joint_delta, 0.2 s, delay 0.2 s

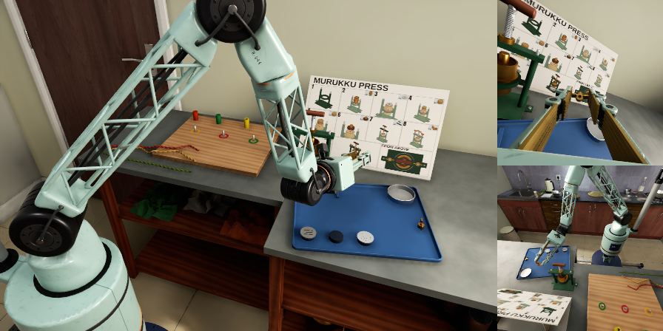R joints 63 41 125 -45 -66 -11, 613 -677 156, 90 -36 -24, -26 -89 36, 39. Torso joints 21. Base. Camera -412 -680 806, 77 29 -57, 33 -94 -3

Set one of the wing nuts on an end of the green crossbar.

R537509359145493668496 B500500500
